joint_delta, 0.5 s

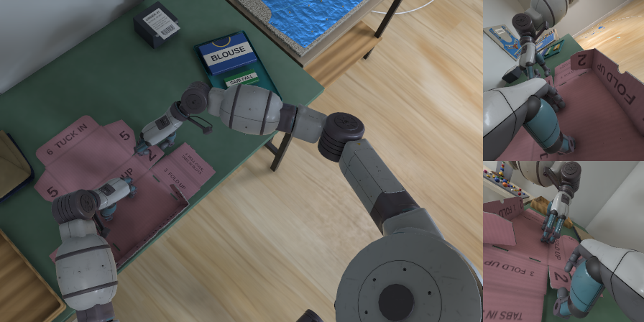R joints 86 32 -66 68 102 -53 -55, 862 -72 24, 7 20 -98, 30 93 21, 23, tips 23 27 134, 26 87 135, 8 54 93. L joints 74 30 -43 78 79 -77 -52, 795 126 23, 0 0 -100, -17 99 0, 71, tips 22 -12 153, 30 -105 155, 6 -103 154. Torso joints 450. Base. Camera 312 320 1509, 20 -35 -91, -71 -70 11

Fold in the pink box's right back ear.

R488509525505529503477494t503506497i500500500m500500499 L496497495490496504490502t500501500i500500501m500498501 T499 B500500501
